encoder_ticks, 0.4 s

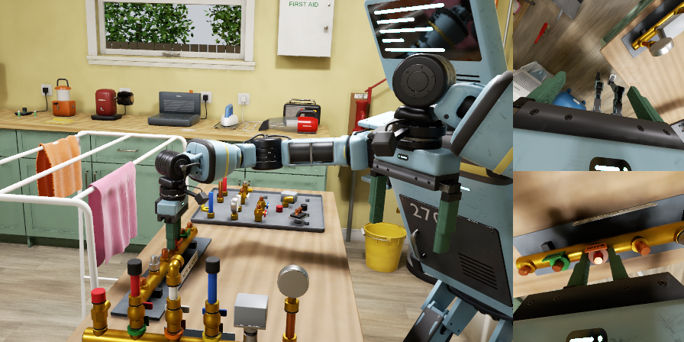R joints 107 50 -76 66 -99 91 -127, 606 -440 72, 0 0 -100, 62 78 0, 33. L joints 133 39 -72 96 -75 115 -118, 487 210 323, 0 0 -100, 0 -100 0, 110. Torso joints 385. Base. Camera 984 629 556, -49 -84 -25, -87 50 4
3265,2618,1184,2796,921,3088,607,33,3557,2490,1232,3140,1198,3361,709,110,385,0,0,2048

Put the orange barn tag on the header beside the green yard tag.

3265,2618,1184,2796,921,3088,606,45,3557,2490,1232,3139,1198,3361,709,110,385,0,0,2048
